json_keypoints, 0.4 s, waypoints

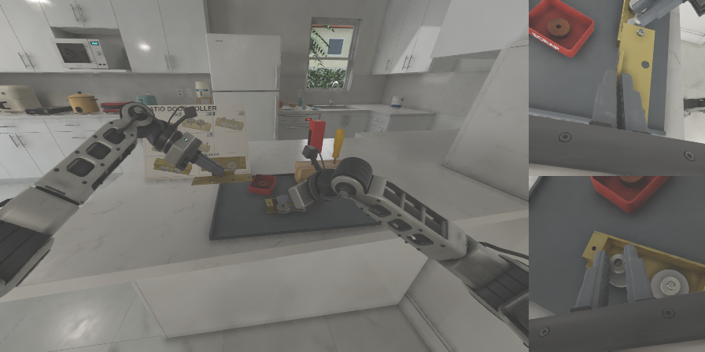R 529 -124 61, 66 41 -63, 53 -85 0, 16. L 566 51 139, -1 -77 -64, -100 1 0, 4. Base. Camera 130 -12 349, 87 -12 -47, -14 -99 0
{"right": {"points": [449.6, -173.1, 136.7, 519.5, -108.6, 61.4, 538.6, -139.5, 61.4]}, "left": {"points": [566.7, 143.4, 216.1, 554.3, 51.3, 139.2, 577.8, 51.1, 139.3]}, "base": [0.0, 0.0, 0.000]}

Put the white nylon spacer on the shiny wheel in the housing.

{"right": {"points": [449.5, -173.0, 126.9, 523.7, -115.5, 51.5, 534.2, -132.5, 51.6]}, "left": {"points": [566.6, 143.5, 216.5, 555.9, 51.3, 139.8, 575.9, 51.2, 139.8]}, "base": [-0.1, 0.0, 0.000]}
